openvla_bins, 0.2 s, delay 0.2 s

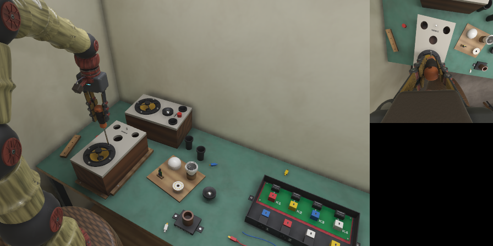R -316 -29 1048, 0 78 63, 96 18 -22, 31. Base. Camera 954, 0 -76 -65

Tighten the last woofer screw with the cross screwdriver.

128 128 128 129 165 159 1 128 128 128
